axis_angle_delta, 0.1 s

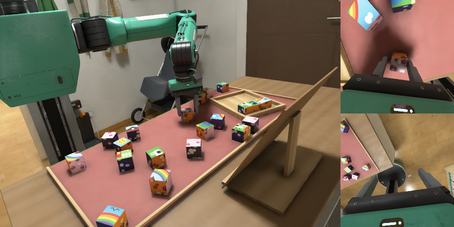R 514 -199 331, 0 0 -100, 0 -100 0, 110. L 407 453 45, 0 1 -100, -27 -96 -1, 52. Base. Camera 1077 72 385, -83 38 -41, 46 88 -11

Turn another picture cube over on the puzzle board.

right position: 0.0 0.0 0.0
left position: 0.0 -0.1 0.0; rotation: 0.52 -0.81 -0.28 0.1
base: 0.0 0.0 0.0
